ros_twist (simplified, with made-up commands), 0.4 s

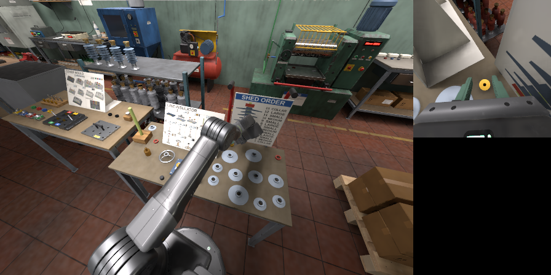R 21 -756 52, 56 -17 -81, -29 -96 0, 44. Base. Head -62 45. Camera -134 -76 763, 33 -63 -71, -89 -46 0

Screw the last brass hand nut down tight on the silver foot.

twist: {linear: {x: -0.008, y: -0.008, z: -0.064}, angular: {x: 0.00, y: 0.00, z: 0.00}}
gripper: {position: 0.044}
cmd_vel: {linear: {x: 0.000, y: 0.000}, angular: {z: 0.000}}
head: {pan: 0.00, tilt: 0.00}
